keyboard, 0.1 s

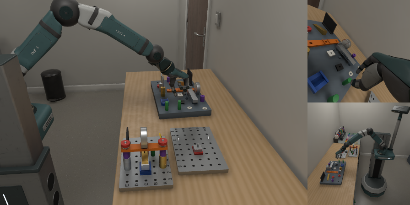R 111 479 1008, 5 100 1, 95 -5 31, 11, tips 15 28 124, 15 65 125, 7 43 74. Base. Camera 596, -1 46 89, 100 2 0

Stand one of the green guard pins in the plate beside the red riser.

> f6 s1
